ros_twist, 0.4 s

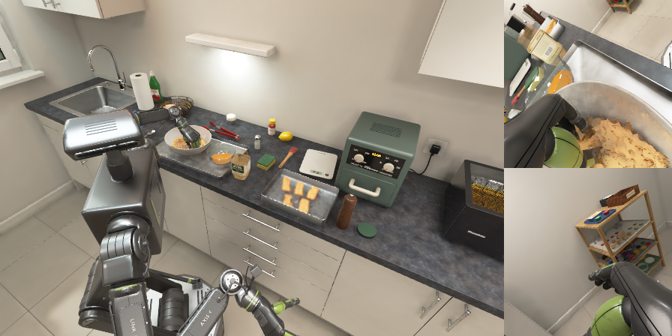R 486 -419 111, 90 -4 -43, -4 -100 0, 96, tips 15 -12 123, 21 106 124, 4 106 126, -13 107 121, -27 101 104. L 201 580 31, 8 13 -99, -66 75 4, 6, tips 15 -30 125, 16 -59 126, 7 -44 73, -10 -41 64, -22 -39 59. Base. Camera 290 -697 911, 15 76 -63, 98 -18 1

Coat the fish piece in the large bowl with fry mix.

right_twist: {linear: {x: 0.000, y: 0.001, z: 0.001}, angular: {x: 0.00, y: 0.00, z: 0.00}}
right_gripper: {position: 0.096}
right_thumb: {thumb_x: 0.000, thumb_y: 0.000, thumb_z: 0.000}
right_index: {index_x: 0.000, index_y: 0.000, index_z: 0.000}
right_middle: {middle_x: 0.000, middle_y: 0.000, middle_z: 0.000}
right_ring: {ring_x: 0.000, ring_y: 0.000, ring_z: 0.000}
right_little: {little_x: 0.000, little_y: 0.000, little_z: 0.000}
left_twist: {linear: {x: 0.015, y: 0.057, z: 0.001}, angular: {x: -0.61, y: -0.48, z: -0.02}}
left_gripper: {position: 0.002}
left_thumb: {thumb_x: 0.000, thumb_y: 0.000, thumb_z: 0.000}
left_index: {index_x: 0.000, index_y: 0.000, index_z: 0.000}
left_middle: {middle_x: 0.000, middle_y: 0.000, middle_z: 0.000}
left_ring: {ring_x: 0.000, ring_y: 0.000, ring_z: 0.000}
left_little: {little_x: 0.000, little_y: 0.000, little_z: 0.000}
cmd_vel: {linear: {x: 0.000, y: 0.000}, angular: {z: 0.000}}
